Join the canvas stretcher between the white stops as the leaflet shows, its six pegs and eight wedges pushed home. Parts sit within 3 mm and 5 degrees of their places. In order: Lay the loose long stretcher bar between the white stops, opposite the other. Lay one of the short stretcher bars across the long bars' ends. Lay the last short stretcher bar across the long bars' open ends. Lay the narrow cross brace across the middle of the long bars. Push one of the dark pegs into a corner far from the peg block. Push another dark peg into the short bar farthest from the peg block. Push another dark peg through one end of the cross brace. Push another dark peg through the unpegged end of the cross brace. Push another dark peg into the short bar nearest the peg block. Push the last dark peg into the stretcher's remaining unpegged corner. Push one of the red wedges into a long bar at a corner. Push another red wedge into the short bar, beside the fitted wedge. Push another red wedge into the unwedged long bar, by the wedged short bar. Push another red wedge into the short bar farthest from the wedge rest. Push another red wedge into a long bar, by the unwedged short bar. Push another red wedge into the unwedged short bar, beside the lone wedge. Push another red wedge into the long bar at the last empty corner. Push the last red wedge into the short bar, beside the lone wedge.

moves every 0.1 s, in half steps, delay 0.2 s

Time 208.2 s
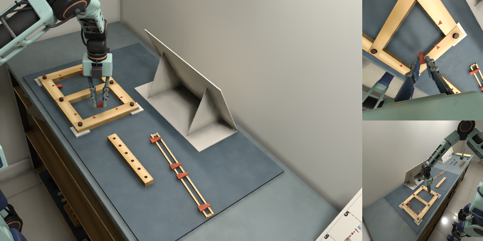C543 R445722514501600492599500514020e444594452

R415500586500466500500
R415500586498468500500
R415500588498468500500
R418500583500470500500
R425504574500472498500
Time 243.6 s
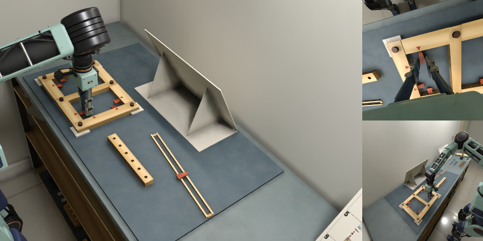C543 R435732513499600501437499578020e457612443

R494500497
hold
hold
hold
R498498498
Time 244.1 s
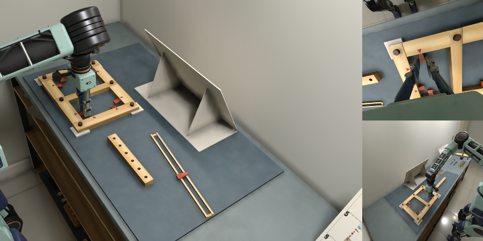C543 R433733512499600500437500578020e457611444

R493498495
R491500495
R493500495
R493500495
R493500495500502502500
R496500496
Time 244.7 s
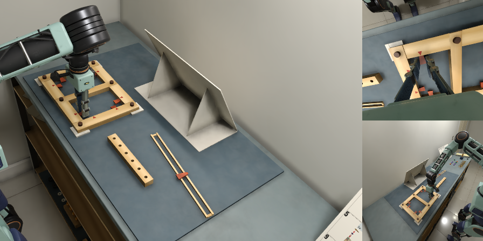C543 R432733510499600500437500578020e456610443

R498500498498500504500
R500502500495500507500
R502502500491500511500
R498502498
R498502498496500504500
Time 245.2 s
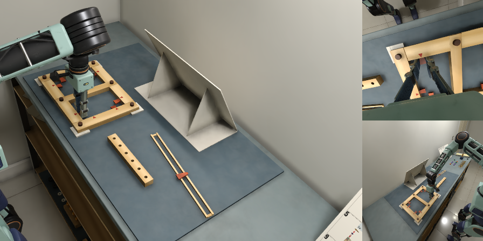C543 R431733510496600498438499578020e457612443

R498500498
hold
hold
R498500500500500500507
hold
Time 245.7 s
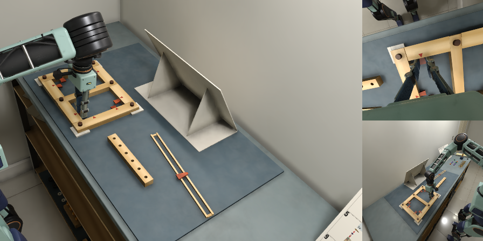C543 R431733510492600495438499578020e458614443

R500500500
hold
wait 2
R502500500
R504496502500500500503
R502482502
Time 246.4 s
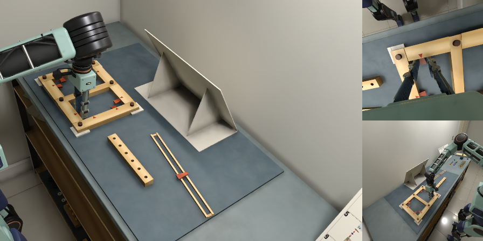C543 R431733510492600495438499578028e458614443

R502466500
R515454490
R532450476500502500500
R558468458502504498500
R580490441502504498500
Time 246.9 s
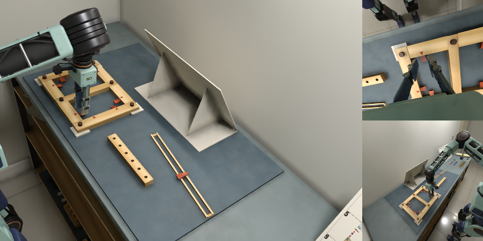C543 R432726509492600495438499578031e457610440

R591500434500504498500e508504421
R593500434500504498500e506506423
R593500432502504498500
R595502429502504496500
R595502431502504496500
